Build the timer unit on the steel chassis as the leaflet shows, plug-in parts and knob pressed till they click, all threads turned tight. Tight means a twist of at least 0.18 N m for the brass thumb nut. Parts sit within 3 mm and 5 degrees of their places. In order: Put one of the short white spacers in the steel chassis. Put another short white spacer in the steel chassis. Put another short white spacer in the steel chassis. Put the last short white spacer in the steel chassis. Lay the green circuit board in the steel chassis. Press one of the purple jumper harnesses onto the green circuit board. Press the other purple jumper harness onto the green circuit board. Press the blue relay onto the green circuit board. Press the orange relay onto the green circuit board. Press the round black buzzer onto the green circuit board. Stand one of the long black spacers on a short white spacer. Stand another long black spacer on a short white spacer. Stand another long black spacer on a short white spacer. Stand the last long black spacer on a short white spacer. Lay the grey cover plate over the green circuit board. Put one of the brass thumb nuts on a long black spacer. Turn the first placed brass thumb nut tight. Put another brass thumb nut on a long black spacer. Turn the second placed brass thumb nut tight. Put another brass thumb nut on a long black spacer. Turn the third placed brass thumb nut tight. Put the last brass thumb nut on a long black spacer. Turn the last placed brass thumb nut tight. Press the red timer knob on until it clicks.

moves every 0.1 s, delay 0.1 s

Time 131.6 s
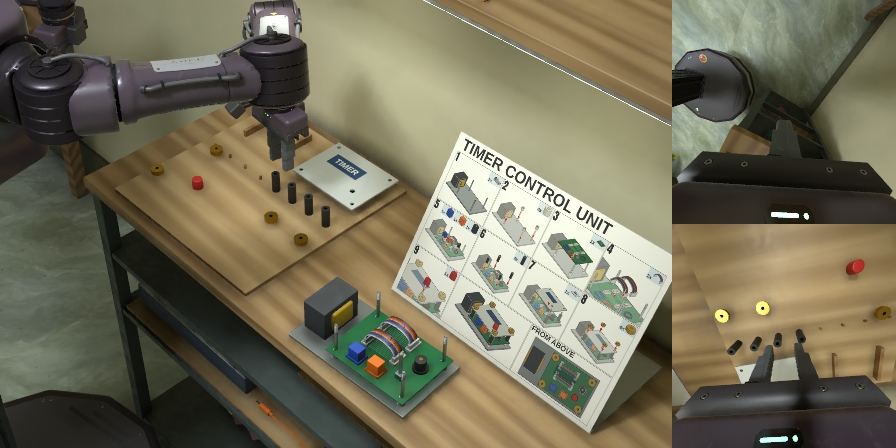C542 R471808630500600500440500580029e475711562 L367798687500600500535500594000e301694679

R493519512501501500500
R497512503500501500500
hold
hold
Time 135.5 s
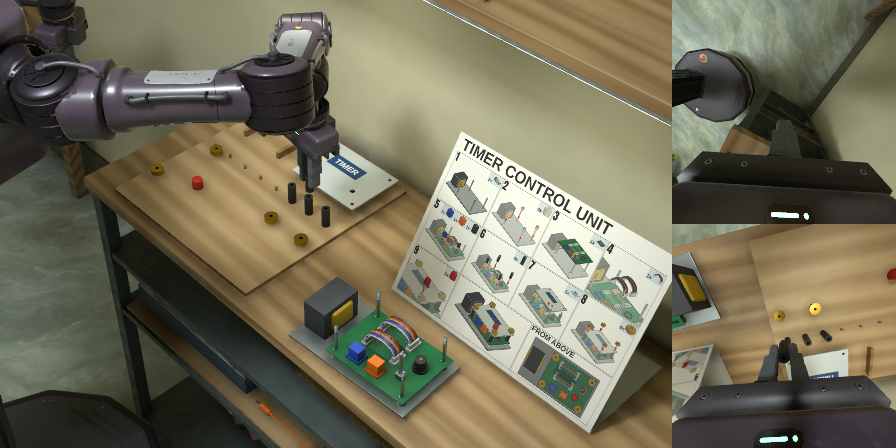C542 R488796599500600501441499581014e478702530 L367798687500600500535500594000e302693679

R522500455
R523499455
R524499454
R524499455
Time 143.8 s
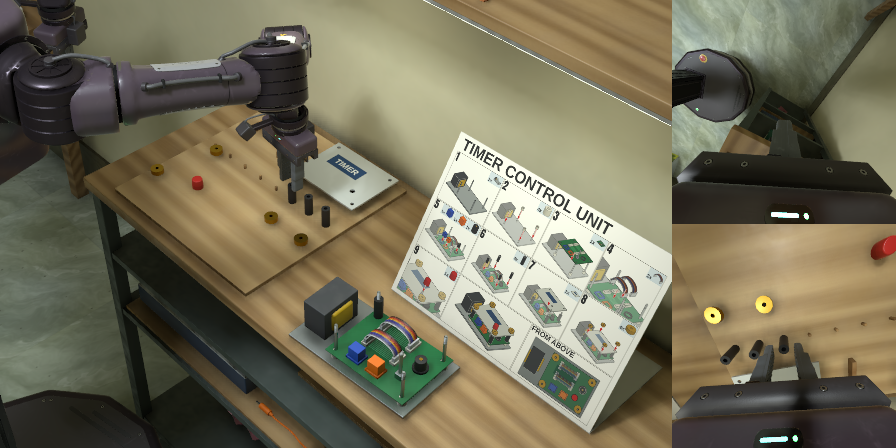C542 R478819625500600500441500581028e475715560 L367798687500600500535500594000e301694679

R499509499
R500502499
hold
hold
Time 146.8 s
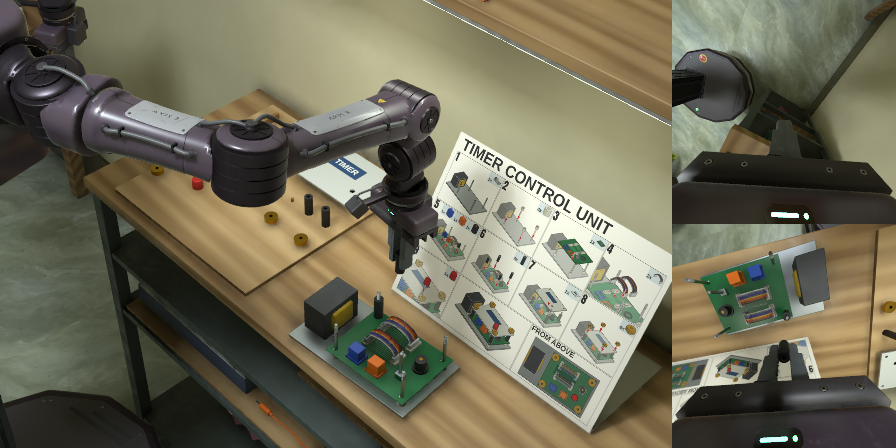C542 R527796546499600500441499581014e470709503 L367798687500600500535500594000e301694679

R525499458
R524499460
R519499467
R514500476e505496510
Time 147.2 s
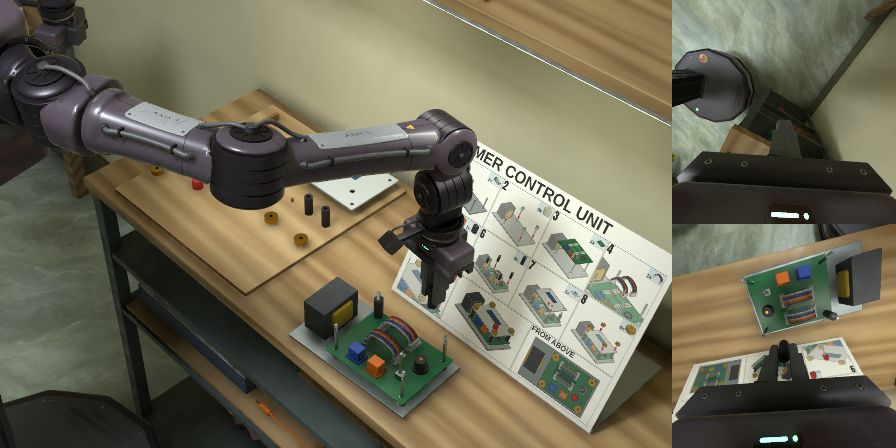C542 R538796528499600500441499581014e471709505 L367798687500600500535500594000e301694679

R507504488
R502505497
R497504499
hold
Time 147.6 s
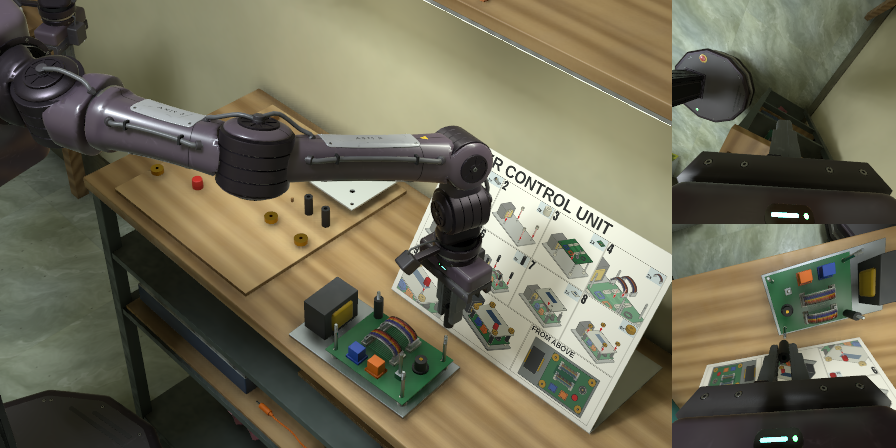C542 R541798523500600500441500581014e472708507 L367798687500600500535500594000e301694679

hold
hold
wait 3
R497498501
hold
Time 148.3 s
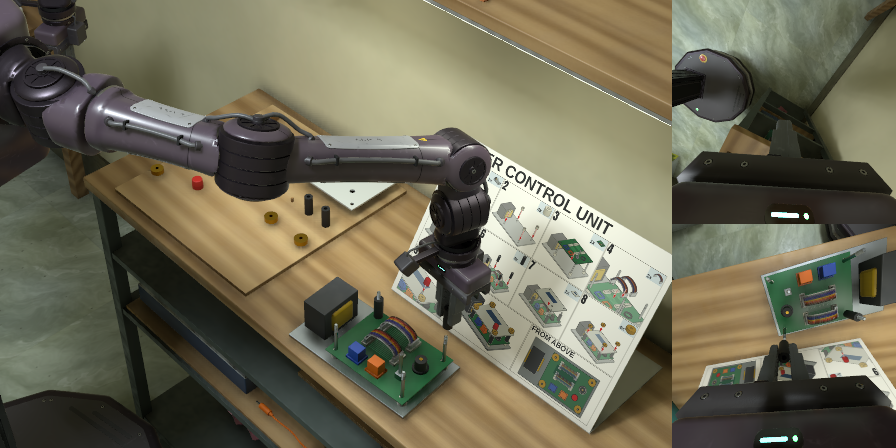C542 R541798523500600500441500581014e472708507 L367798687500600500535500594000e301694679

hold
hold
R499508499
R498517499
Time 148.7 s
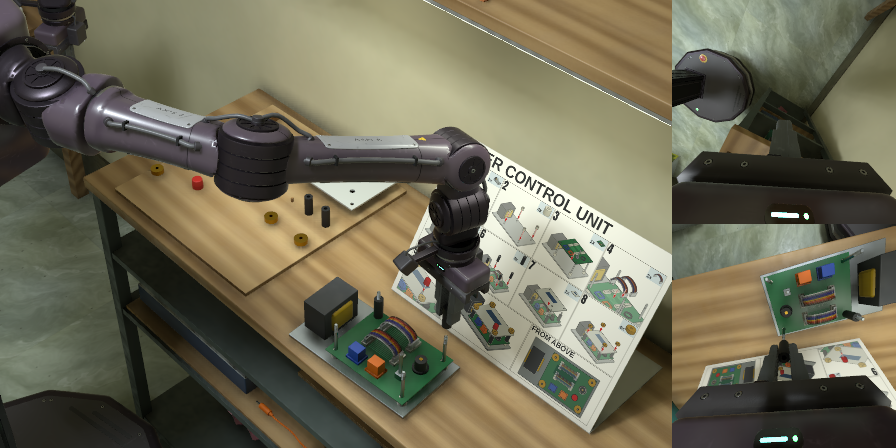C542 R540799524500600500441500581014e471708506 L367798687500600500535500594000e301694679

R498518500
R499514500
R498512499
R498511500
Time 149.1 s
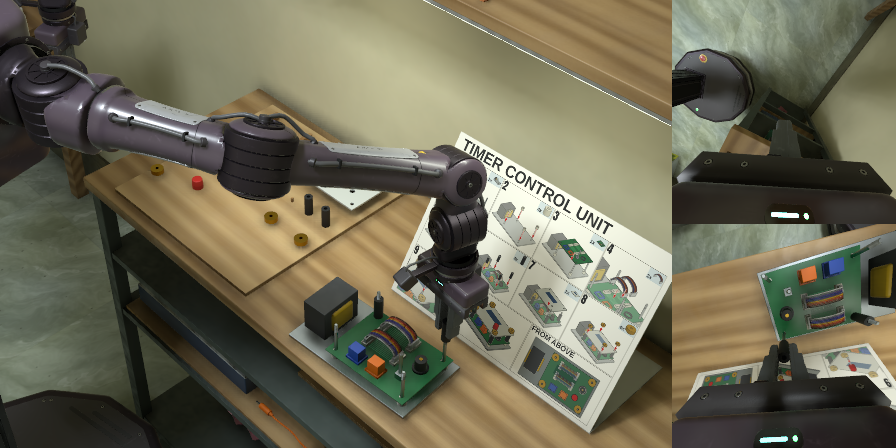C542 R540807523500600500441500581014e473710509 L367798687500600500535500594000e301694679

R498506500500499499500
hold
hold
R498498500
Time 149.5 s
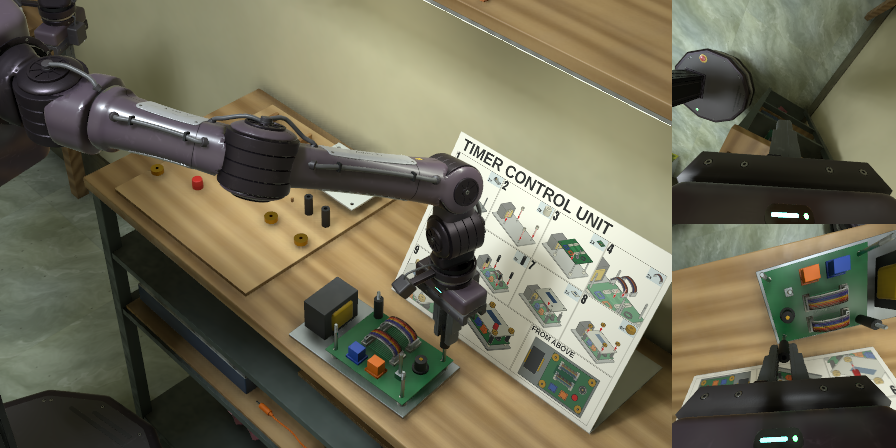C542 R540809523500600500440500580014e472711509 L367798687500600500535500594000e301694679

hold
R498504500
R498513500
R499519500
R499518500
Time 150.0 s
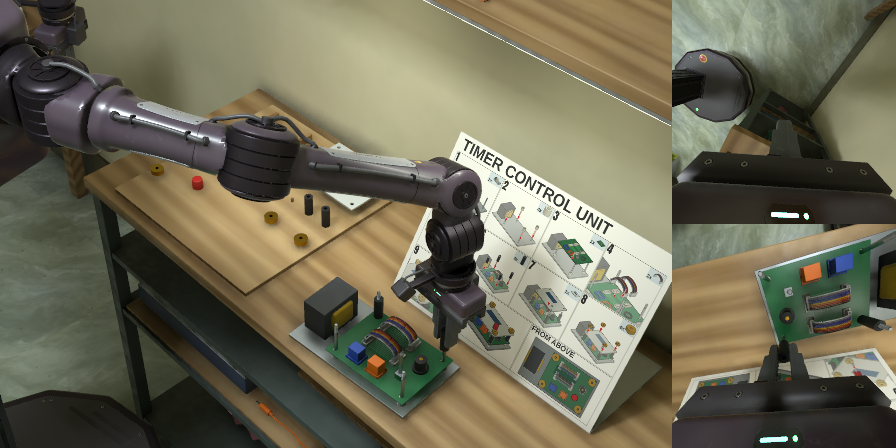C542 R540812524500600500440500580014e473711510 L367798687500600500535500594000e301694679

R498512500500500500510
R498505499500500500507
hold
hold
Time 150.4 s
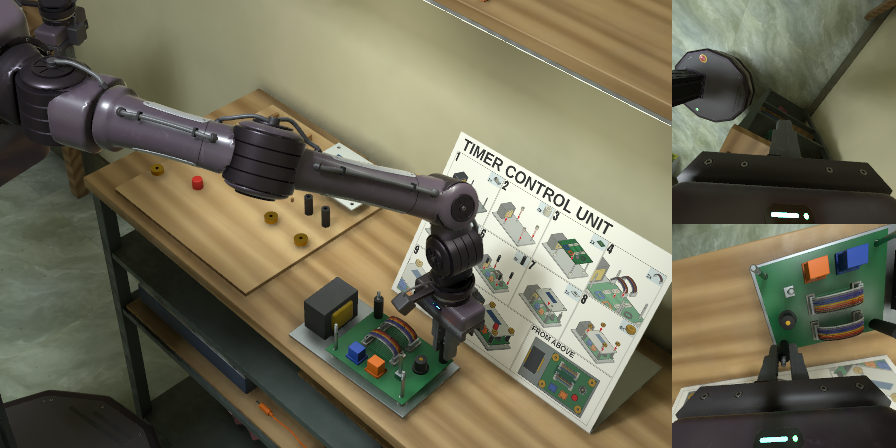C542 R540818524500600500440500580014e474714513 L367798687500600500535500594000e301694679

hold
hold
hold
hold
R498486500
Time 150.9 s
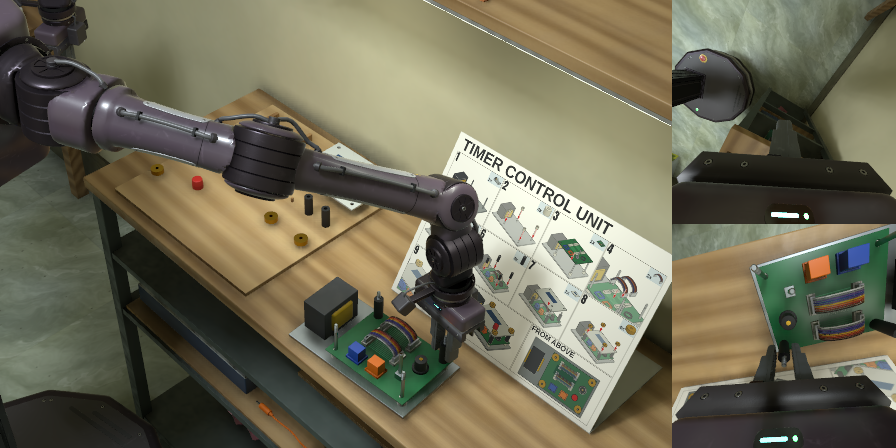C542 R540818524500600500440500580021e474714513 L367798687500600500535500594000e301694679

R498472500
R498461500
R496456503
R488466517
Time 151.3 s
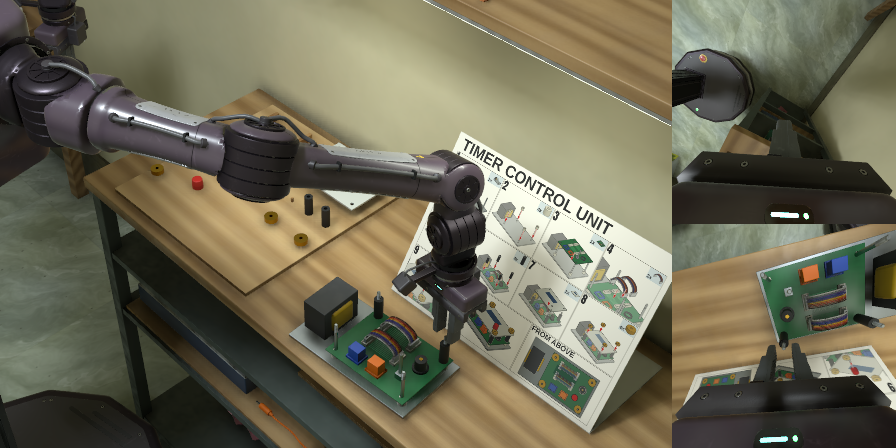C542 R540803524500600500440500580021e472709507 L367798687500600500535500594000e301694679

R479480532500500500503
R474491540
R473497543
R472499543
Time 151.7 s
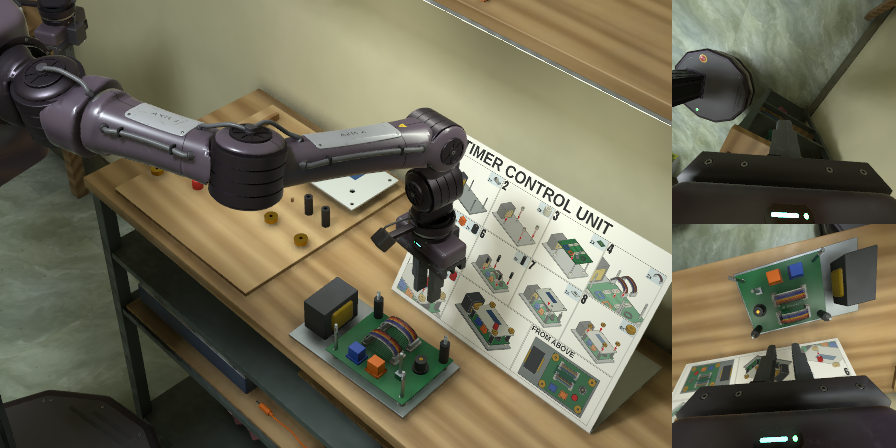C542 R530798541501600500440501580024e470709503 L367798687500600500535500594000e301694679

R473499543
R473499542
R472499543
R472499543e508495519
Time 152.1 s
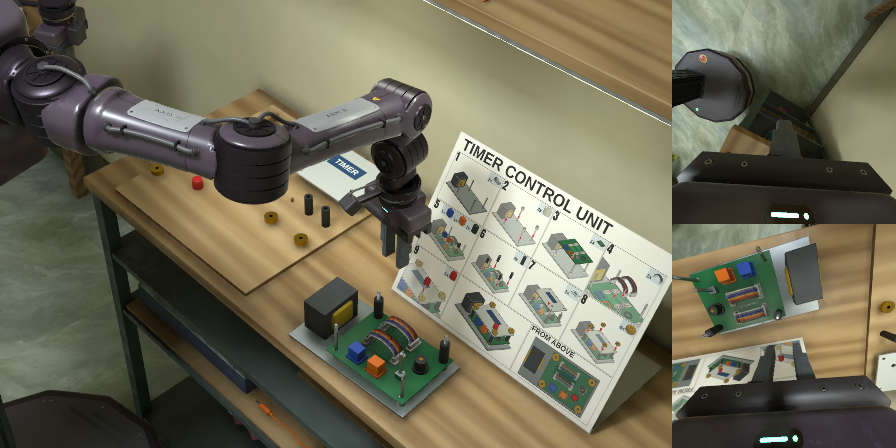C542 R519798560500600500440501580024e472708507 L367798687500600500535500594000e301694679

R473499543500500500503e509495522
R473499543e509495525
R473499542
R473498543
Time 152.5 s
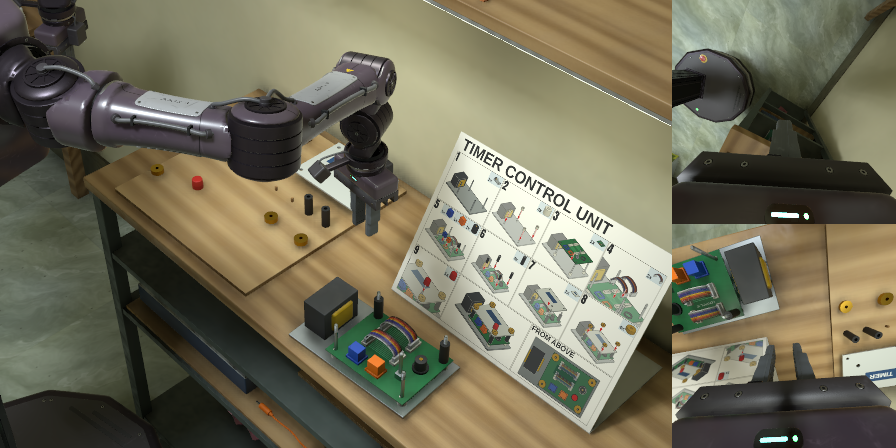C542 R509798577501600499440501580024e475707514 L367798687500600500535500594000e301694679

R473499542
R473499543
R473501542
R473504542501500500500
